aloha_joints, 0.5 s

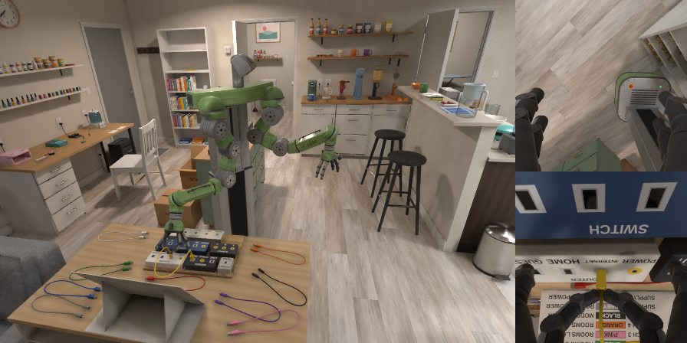R joints 82 -34 40 91 43 -81 -105, 214 -566 854, 38 -42 -83, 73 69 -2, 126, tips 18 -83 143, 18 82 143, -18 9 144, -18 -9 144. L joints 34 -39 93 63 73 -163 129, 361 387 1023, 0 0 -100, 0 -100 0, 126, tips 18 74 147, 18 -74 147, -18 -74 147, -18 74 147. Torso joints 779. Base. Camera 1344 -870 1775, -73 54 -43, 61 79 -4
[0.589, -0.682, 1.630, 1.106, 1.276, -2.841, 2.258, 1.00, 0.018, 0.074, 0.147, 0.018, -0.074, 0.147, -0.018, -0.074, 0.147, -0.018, 0.074, 0.147, 1.423, -0.587, 0.692, 1.582, 0.745, -1.410, -1.832, 1.00, 0.018, -0.083, 0.143, 0.018, 0.082, 0.143, -0.018, 0.009, 0.144, -0.018, -0.009, 0.144, 0.779, 0.000, 0.000, 0.000]

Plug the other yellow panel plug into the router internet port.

[0.588, -0.682, 1.633, 1.104, 1.277, -2.842, 2.259, 1.00, 0.018, 0.074, 0.147, 0.018, -0.074, 0.147, -0.018, -0.074, 0.147, -0.018, 0.074, 0.147, 1.417, -0.589, 0.700, 1.579, 0.740, -1.435, -1.811, 1.00, 0.018, -0.083, 0.143, 0.018, 0.083, 0.143, -0.018, -0.006, 0.138, -0.018, 0.008, 0.137, 0.778, 0.000, 0.000, 0.000]
